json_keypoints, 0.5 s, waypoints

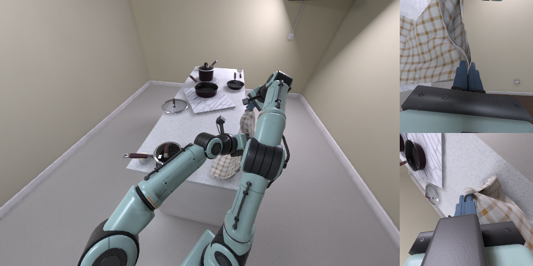R 210 -675 1242, 45 -38 -81, -84 14 -53, 2. L 99 -457 1233, -28 -86 -43, -71 -12 69, 7. Camera 10 -61 1622, 48 -54 -69, -75 -67 0
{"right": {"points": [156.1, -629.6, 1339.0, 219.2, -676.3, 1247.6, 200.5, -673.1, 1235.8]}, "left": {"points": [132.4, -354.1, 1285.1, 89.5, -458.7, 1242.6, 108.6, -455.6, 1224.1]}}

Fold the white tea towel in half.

{"right": {"points": [168.6, -614.6, 1354.0, 235.0, -664.4, 1266.7, 219.0, -661.3, 1255.1]}, "left": {"points": [143.7, -341.4, 1306.6, 107.3, -447.9, 1263.3, 126.3, -444.6, 1246.6]}}
